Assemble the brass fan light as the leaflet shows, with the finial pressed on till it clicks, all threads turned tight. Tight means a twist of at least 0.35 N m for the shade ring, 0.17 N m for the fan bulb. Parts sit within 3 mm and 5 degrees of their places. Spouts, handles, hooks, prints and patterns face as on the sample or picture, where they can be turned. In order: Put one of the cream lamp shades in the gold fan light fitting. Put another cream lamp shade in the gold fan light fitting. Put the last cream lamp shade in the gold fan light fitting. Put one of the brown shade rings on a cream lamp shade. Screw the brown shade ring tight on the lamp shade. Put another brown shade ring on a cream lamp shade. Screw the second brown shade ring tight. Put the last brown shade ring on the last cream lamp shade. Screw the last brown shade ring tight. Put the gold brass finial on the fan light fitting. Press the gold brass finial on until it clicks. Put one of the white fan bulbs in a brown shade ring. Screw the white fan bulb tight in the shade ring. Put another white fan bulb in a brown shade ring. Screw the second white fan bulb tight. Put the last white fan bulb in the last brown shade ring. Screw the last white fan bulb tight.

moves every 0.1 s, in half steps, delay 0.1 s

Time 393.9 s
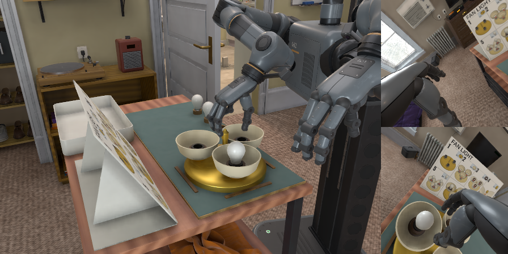C524 R524589449499600500406499466056t515510623i527583625m506582624r487540563e528525549 L557560368500600500588500548096t517513622i529394623m506393625r482393621e639574399

R475508585500462500500r500500503e471504617
R480508582500462500500e484504613
R483508578500462500500
R485508577502460500500
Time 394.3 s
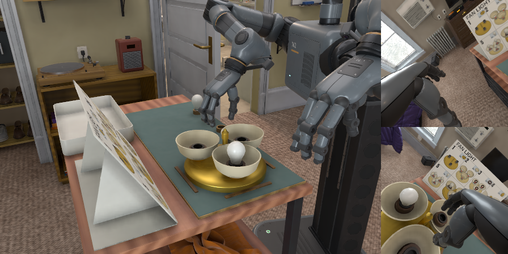C524 R519590467500600500419499441055t516510623i527583625m506582624r487540567e524526574 L557560368500600500588500548096t517513622i529394623m506393625r482393621e639574399

R485508577502460500500
R485508577500462498500
R487508575500462498500e525502591
R488506573500462500500e533494584
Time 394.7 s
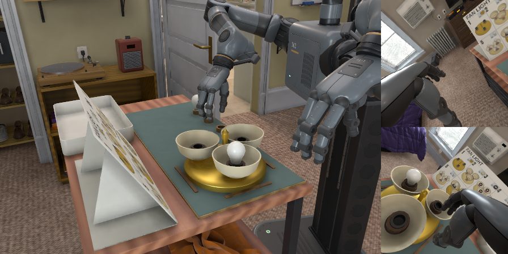C524 R516592483500600500440500420055t516510623i527583625m506582624r487540567e528528596 L557560368500600500588500548096t517513622i529394623m506393625r482393621e639574399

R490508573500462500500
R492508574502462500500
R493508576502462500500
R493508578502460500500
